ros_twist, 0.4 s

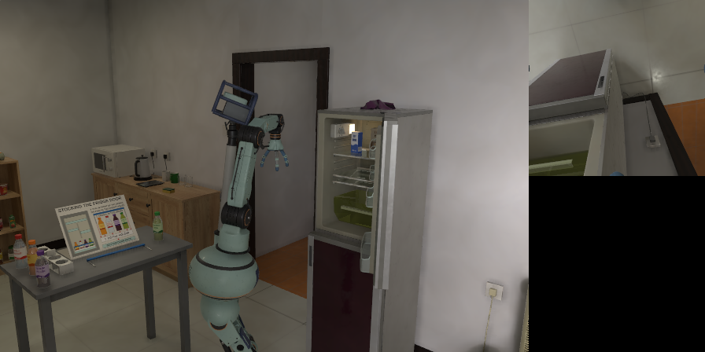R 208 368 1298, 0 0 -100, 0 100 0, 142, tips 0 -82 147, 71 41 147, -71 41 147. Base. Camera -78 -2012 1761, 9 97 -21, 100 -9 0

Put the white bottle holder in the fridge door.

twist: {linear: {x: 0.000, y: 0.000, z: 0.000}, angular: {x: 0.00, y: 0.00, z: 0.00}}
gripper: {position: 0.142}
thumb: {thumb_x: 0.000, thumb_y: 0.000, thumb_z: 0.000}
index: {index_x: 0.000, index_y: 0.000, index_z: 0.000}
middle: {middle_x: 0.000, middle_y: 0.000, middle_z: 0.000}
cmd_vel: {linear: {x: -0.166, y: 0.025}, angular: {z: 0.636}}
